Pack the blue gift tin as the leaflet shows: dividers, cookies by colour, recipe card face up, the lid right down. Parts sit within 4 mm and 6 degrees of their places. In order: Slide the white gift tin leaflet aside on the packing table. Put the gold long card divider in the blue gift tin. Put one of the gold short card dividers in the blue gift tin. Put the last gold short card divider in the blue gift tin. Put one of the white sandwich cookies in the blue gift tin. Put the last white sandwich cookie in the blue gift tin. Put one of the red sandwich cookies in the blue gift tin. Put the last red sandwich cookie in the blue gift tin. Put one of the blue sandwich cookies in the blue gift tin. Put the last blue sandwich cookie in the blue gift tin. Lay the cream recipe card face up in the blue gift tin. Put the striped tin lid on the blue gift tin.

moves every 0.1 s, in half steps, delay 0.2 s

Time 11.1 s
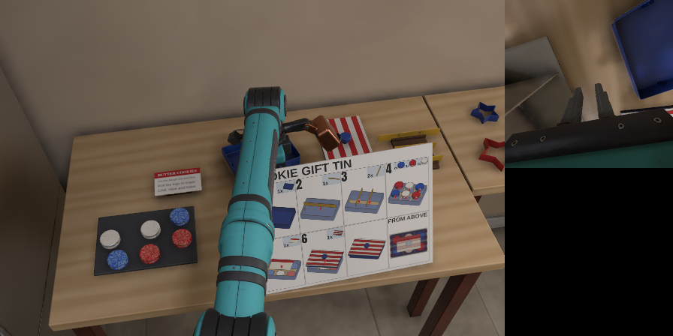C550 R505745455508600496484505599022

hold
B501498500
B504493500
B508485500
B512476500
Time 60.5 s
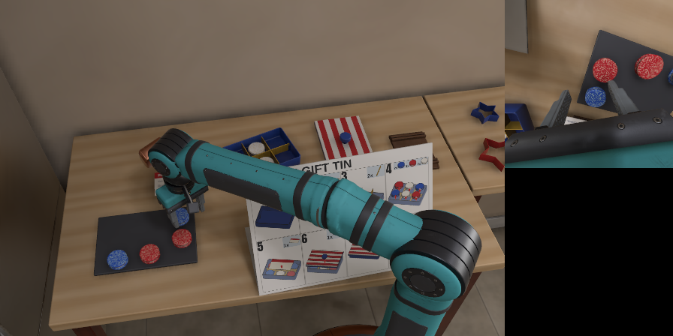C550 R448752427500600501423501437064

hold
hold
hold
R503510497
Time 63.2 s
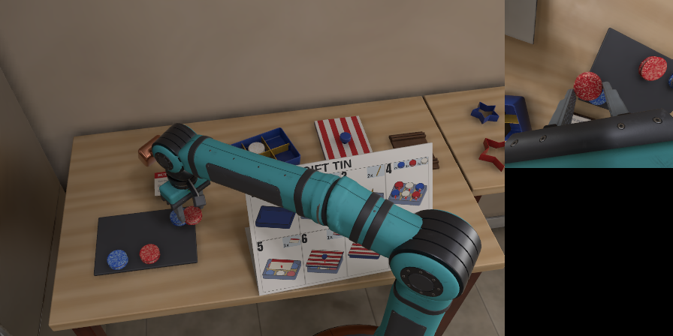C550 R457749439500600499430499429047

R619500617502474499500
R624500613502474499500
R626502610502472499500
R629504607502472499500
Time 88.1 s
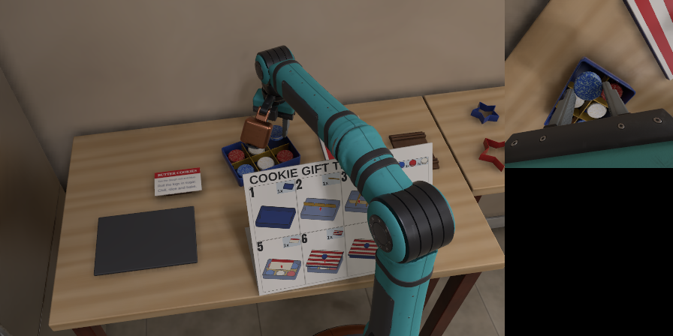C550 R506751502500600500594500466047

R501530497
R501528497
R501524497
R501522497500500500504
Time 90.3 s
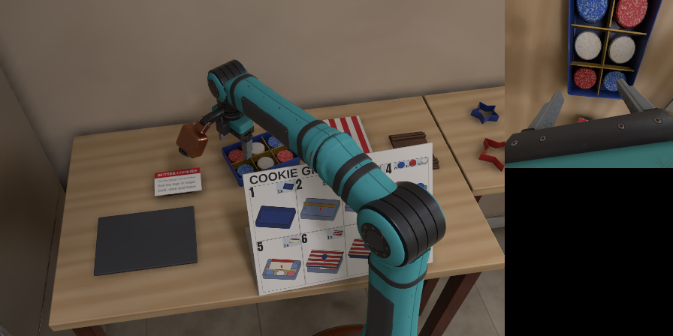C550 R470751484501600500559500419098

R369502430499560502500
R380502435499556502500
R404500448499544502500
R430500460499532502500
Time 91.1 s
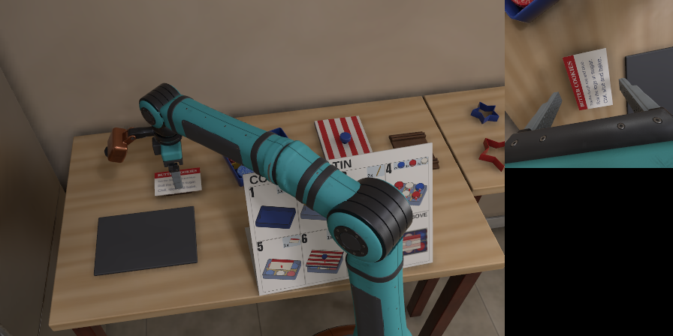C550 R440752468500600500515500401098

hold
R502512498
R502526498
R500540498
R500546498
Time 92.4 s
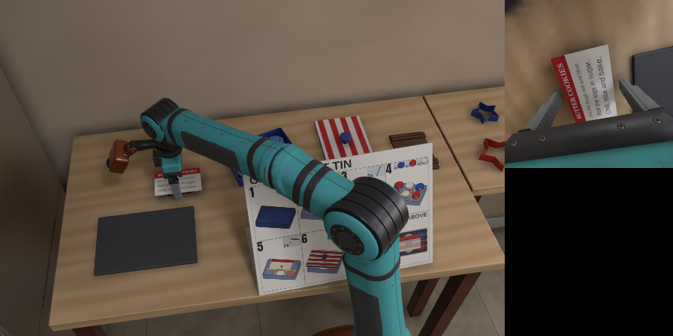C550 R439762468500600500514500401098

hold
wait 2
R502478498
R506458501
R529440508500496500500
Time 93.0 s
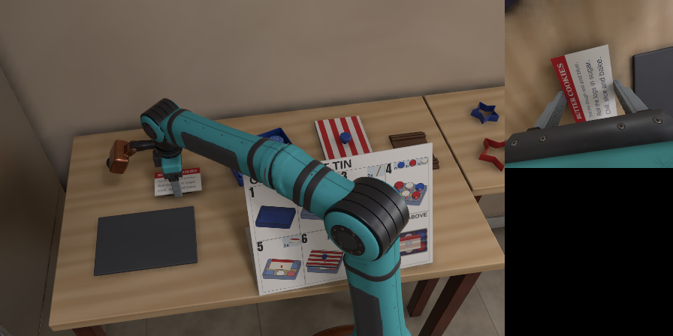C550 R440762468500600500514500401079

R560436521500492500500
R598454535500486500500
R623476544500482500500
R639494552500480500500
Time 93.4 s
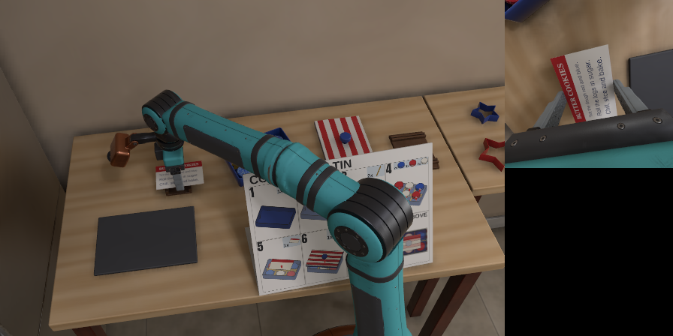C550 R445754470500600500517500401079

R644502555500480500500
R645502554500480498500
R645502554501480498500
R639502550501480498500
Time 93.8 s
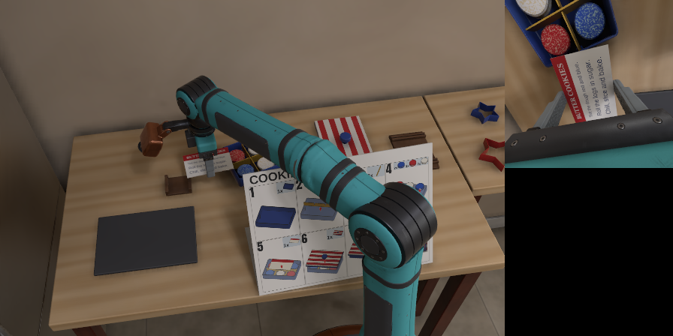C550 R466753478499600500528500404079

R632504548501480498500
R607502539501484498500
R581500530501488498500
R548500516
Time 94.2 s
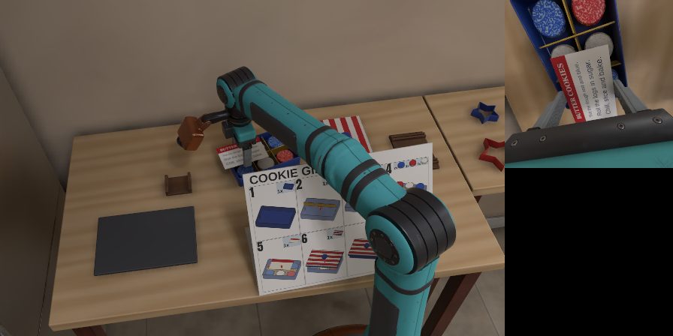C550 R490754488499600500539500408079

hold
hold
hold
hold
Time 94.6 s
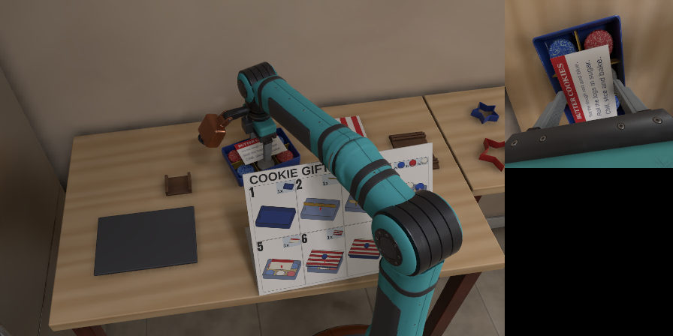C550 R496754490500600500542500409079

R501508498
R501518498
R501524498
R501522498
R502518496
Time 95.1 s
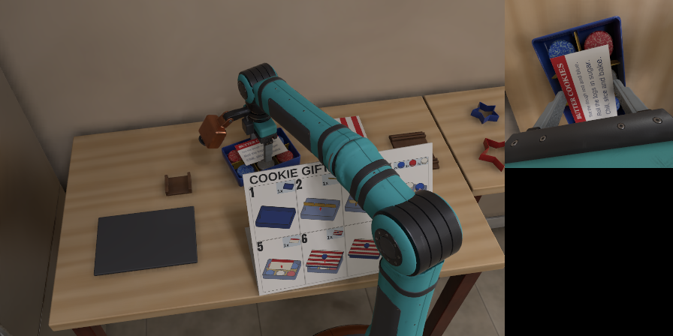C550 R496756490500600500542500409079

R502516496502498501510
R503510499502498501509
R503504499
R503498499500500500500
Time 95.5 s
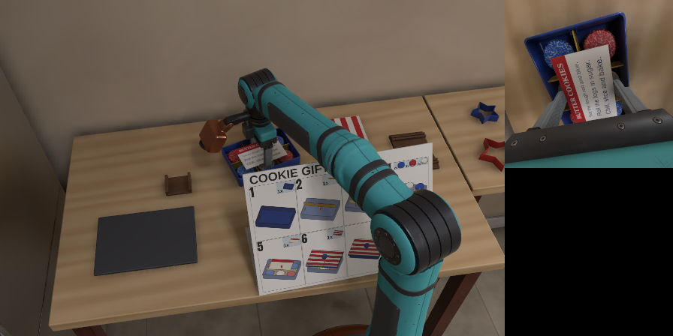C550 R496760490500600500542500409090

hold
hold
R501498498
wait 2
R504478497
R509458500
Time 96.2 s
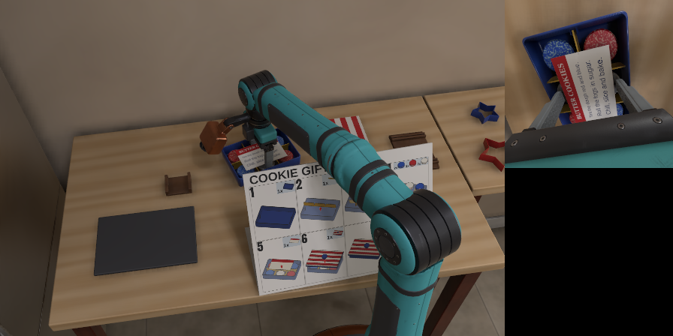C550 R496760490500600500542500409088

R535442505
R567440514500500500464
R604456523
R630476528
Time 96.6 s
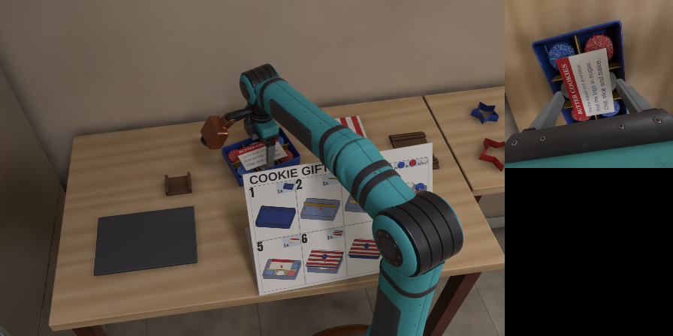C550 R502752491500600500543500409076

R647492532
R650500533
R652502534
R652502534
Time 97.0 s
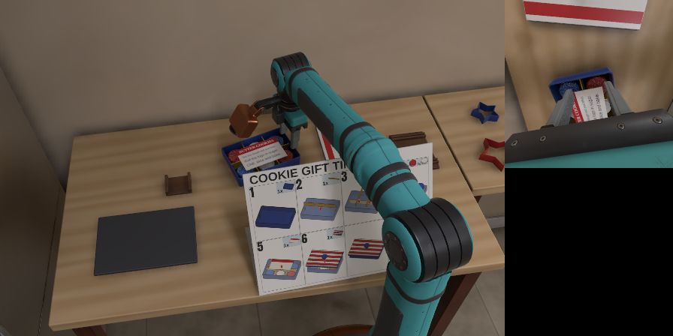C550 R525750497499600500543500410052

R648500532
R640500531
R615500523
R585500518
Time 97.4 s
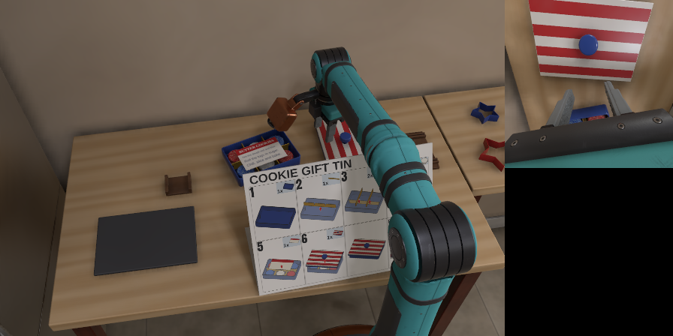C550 R548751502499600500543500410052

R549500510
R524498505
hold
hold
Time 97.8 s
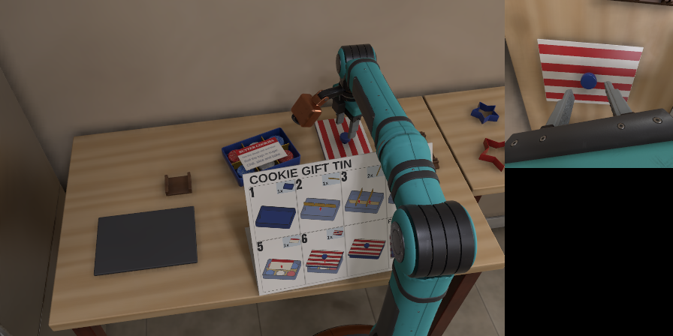C550 R556751504500600500543500410052

hold
hold
R501514498
R499528497
R499542497
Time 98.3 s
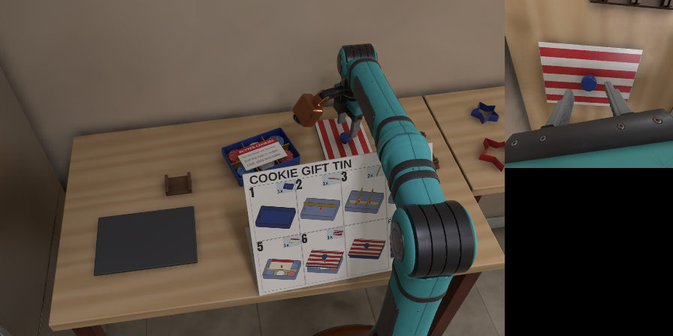C550 R557751504500600500543500409052

R499546497
R501544498
R501540498
R501528498
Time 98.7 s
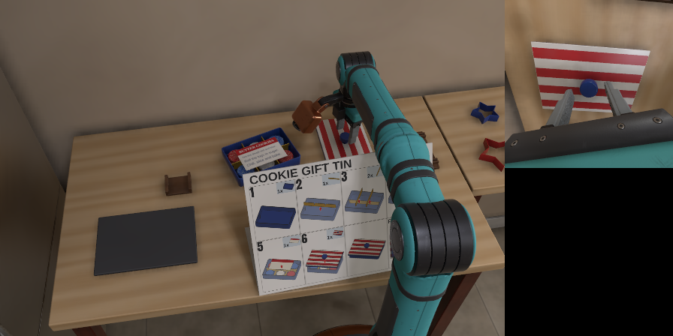C550 R556759504500600500542500409052

hold
hold
R501498498500500500460
R501498498500500500460
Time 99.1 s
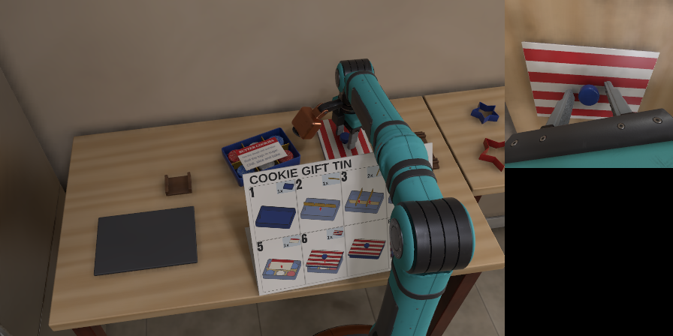C550 R556762504500600500542500409052

R501498498500500500460
R501498498500500500469
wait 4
R501474498
R496452498500502500500
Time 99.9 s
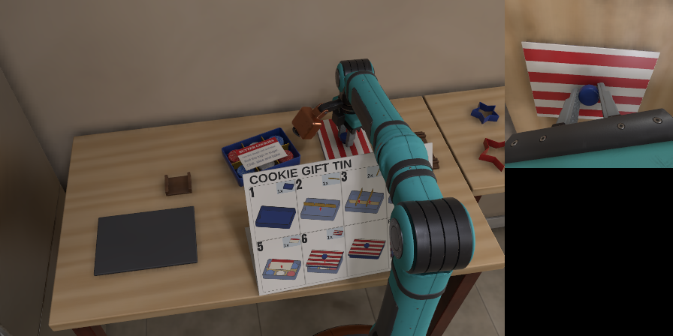C550 R557762504500600500542500409031

R477428493502514501500
R450420485502532501500
R408440476500556500500
R373466468500576500500
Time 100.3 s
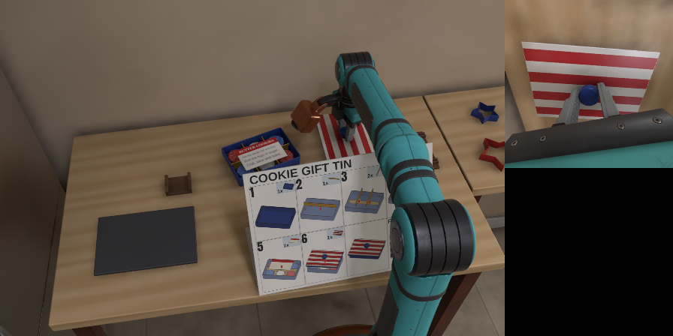C550 R552752503500600500533500406031

R350490463499588502500
R342498461502592502500
R342500460502594502500
R342502461500594502500
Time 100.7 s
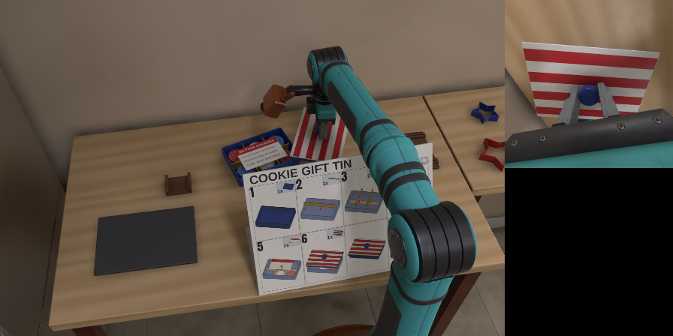C550 R529750498501600500485500401031

R348502462500592502500
R359502464501586502500
R385500470501568502500
R416500478501550502500
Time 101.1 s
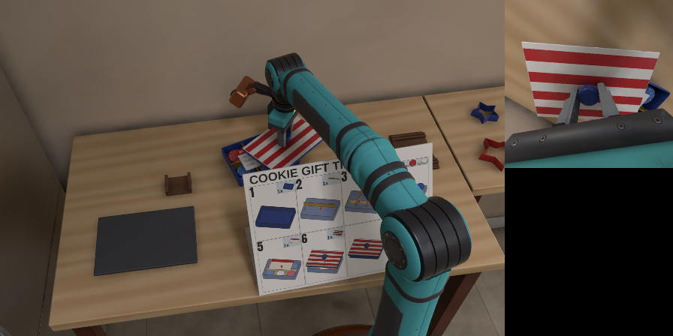C550 R505751492501600500438500421031

R453498488501528502500
R479498493
hold
hold
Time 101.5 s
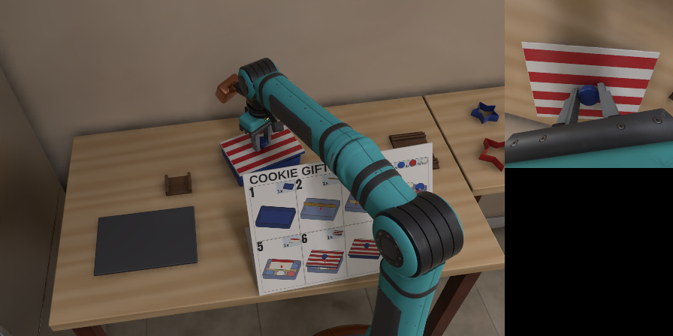C550 R496751490500600500426501432031

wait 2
R503500497
R501504496500502500500
R501508496
R500510497
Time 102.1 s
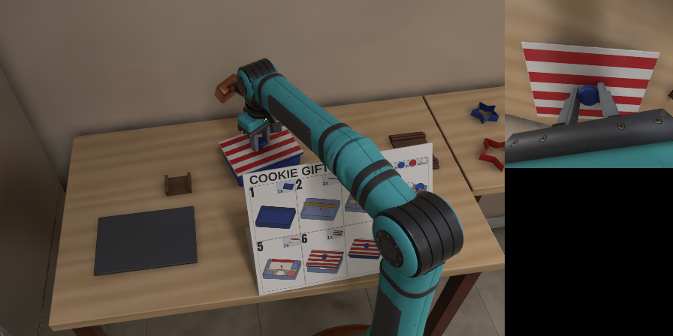C550 R496751490500600500426500433031

R501510499
R501510499
R503510497
R503510497
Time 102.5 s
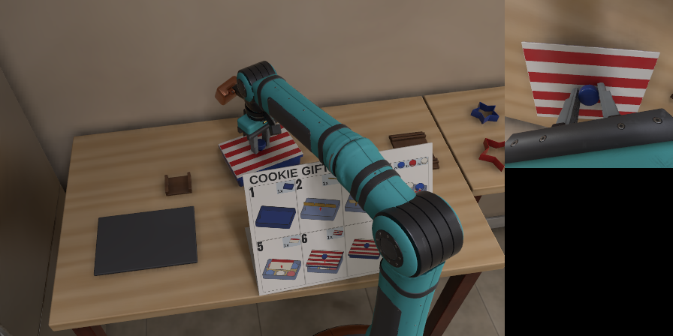C550 R496753490500600500426500433031

R501512499
R501510499
R501506499
hold
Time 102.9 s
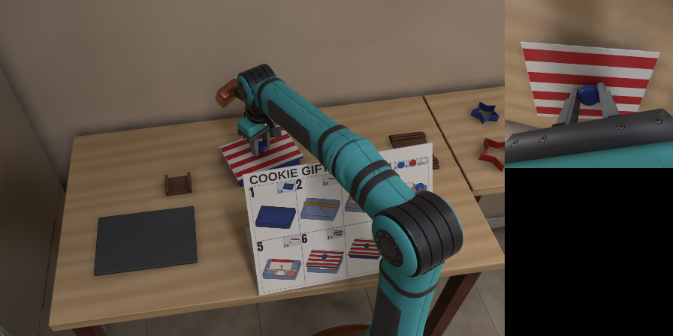C550 R496755490500600500426501433031

R501504499500500500500
hold
hold
R501496499
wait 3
R503498497500500500519
hold
hold
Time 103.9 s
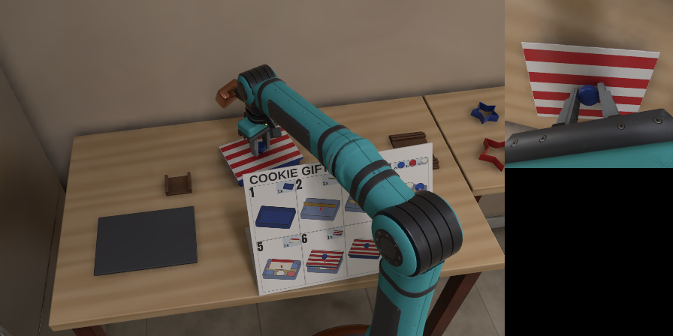C550 R496756490500600500426500433032

hold
R501496499
R501484499
R501468499
R501438499
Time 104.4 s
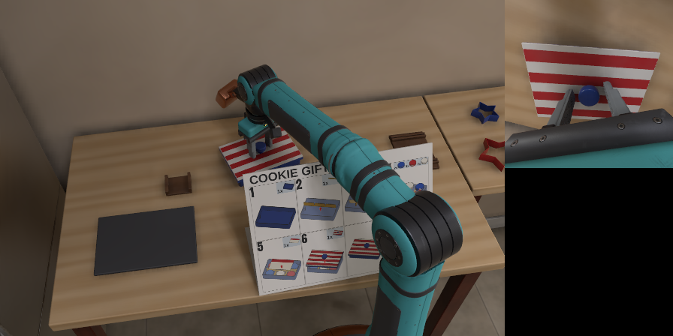C550 R496755490500600500426500433050

R501412499
R503390497
R501384496
R503396497
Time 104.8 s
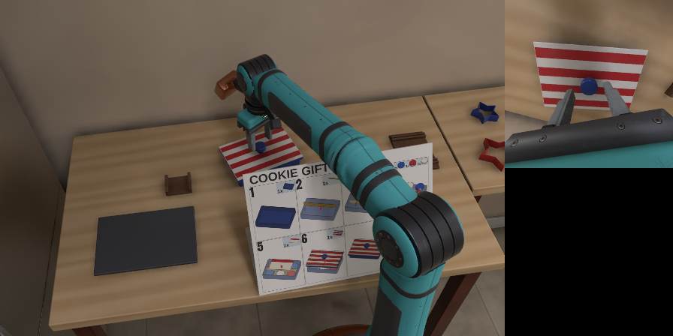C550 R496741490500600500426500433050

R501418499
R501448499
R501472499
hold
